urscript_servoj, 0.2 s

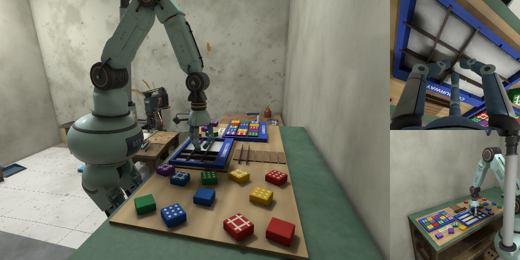R joints 7 29 123 -1 21 -96, 385 -56 47, 0 -2 -100, 1 100 -2, 22, tips 0 -19 146, 16 10 146, -16 10 146. Torso joints 284. Base. Camera 597 -852 366, -27 92 -29, 96 26 -5
servoj([0.1222, 0.5098, 2.1417, -0.0177, 0.3637, -1.6672])
rq_move(216)
set_thumb([0.000, -0.019, 0.146])
set_index([0.016, 0.010, 0.146])
set_middle([-0.016, 0.010, 0.146])
set_torso([0.284])
set_base([0.000, 0.000, 0.0000])

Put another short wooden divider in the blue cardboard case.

servoj([0.1179, 0.4866, 2.1058, -0.0159, 0.4260, -1.5516])
set_index([0.016, 0.009, 0.146])
set_middle([-0.017, 0.009, 0.147])
